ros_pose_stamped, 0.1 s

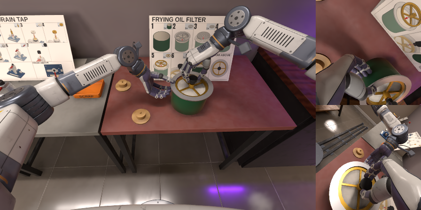R 566 -140 151, 0 1 -100, -12 99 1, 31, tips 15 24 125, 24 70 126, 6 71 126, -10 40 66, -22 39 59. L 582 -50 94, -11 -97 -24, -13 -22 97, 33, tips 14 -21 125, 21 -69 125, 4 -69 125, -12 -70 122, -28 -72 109. Base. Head 0 51. Camera 123 1 533, 62 0 -78, 0 -100 0
right_pose: {position: {x: 0.5663, y: -0.1401, z: 0.1511}, orientation: {x: 0.062, y: -0.998, z: -0.005, w: 0.002}}
right_gripper: {position: 0.0310}
right_thumb: {thumb_x: 0.0153, thumb_y: 0.0243, thumb_z: 0.1248}
right_index: {index_x: 0.0240, index_y: 0.0700, index_z: 0.1261}
right_middle: {middle_x: 0.0059, middle_y: 0.0705, middle_z: 0.1258}
right_ring: {ring_x: -0.0098, ring_y: 0.0405, ring_z: 0.0662}
right_little: {little_x: -0.0216, little_y: 0.0395, little_z: 0.0590}
left_pose: {position: {x: 0.5816, y: -0.0496, z: 0.0942}, orientation: {x: 0.782, y: -0.084, z: -0.003, w: 0.617}}
left_gripper: {position: 0.0335}
left_thumb: {thumb_x: 0.0143, thumb_y: -0.0205, thumb_z: 0.1246}
left_index: {index_x: 0.0208, index_y: -0.0691, index_z: 0.1251}
left_middle: {middle_x: 0.0041, middle_y: -0.0690, middle_z: 0.1252}
left_ring: {ring_x: -0.0122, ring_y: -0.0703, ring_z: 0.1215}
left_little: {little_x: -0.0278, little_y: -0.0718, little_z: 0.1090}
base: {forward: 0.0000, left: 0.0000, turn_left: 0.000}
head: {pan: 0.001, tilt: 0.899}

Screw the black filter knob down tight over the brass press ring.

right_pose: {position: {x: 0.5683, y: -0.1401, z: 0.1491}, orientation: {x: -0.025, y: -1.000, z: -0.003, w: 0.006}}
right_gripper: {position: 0.0141}
right_thumb: {thumb_x: 0.0158, thumb_y: 0.0377, thumb_z: 0.1208}
right_index: {index_x: 0.0230, index_y: 0.0624, index_z: 0.1235}
right_middle: {middle_x: 0.0059, middle_y: 0.0645, middle_z: 0.1233}
right_ring: {ring_x: -0.0098, ring_y: 0.0405, ring_z: 0.0637}
right_little: {little_x: -0.0206, little_y: 0.0395, little_z: 0.0570}
left_pose: {position: {x: 0.5807, y: -0.0491, z: 0.0817}, orientation: {x: 0.789, y: -0.082, z: -0.008, w: 0.609}}
left_gripper: {position: 0.0181}
left_thumb: {thumb_x: 0.0144, thumb_y: -0.0497, thumb_z: 0.1166}
left_index: {index_x: 0.0208, index_y: -0.0694, index_z: 0.1248}
left_middle: {middle_x: 0.0041, middle_y: -0.0693, middle_z: 0.1259}
left_little: {little_x: -0.0277, little_y: -0.0714, little_z: 0.1090}
base: {forward: 0.0001, left: -0.0001, turn_left: 0.000}
